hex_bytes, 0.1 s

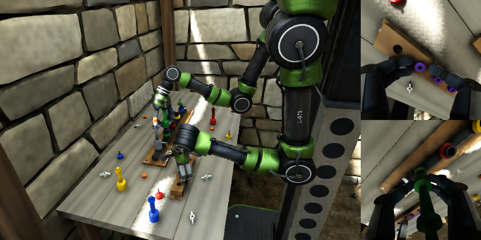R -101 553 954, 4 100 3, 78 -5 62, 23, tips 0 -19 143, 12 20 146, -12 21 146. L -22 646 689, 0 100 0, -31 0 95, 29, tips 0 24 129, 12 -23 131, -12 -23 131. Base. Camera 1476, -2 50 87, 100 5 0

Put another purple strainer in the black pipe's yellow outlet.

7FC7FB83E800800800F11800800800800800800800800800800800800800800800BC5800800800800800800800800800800800800
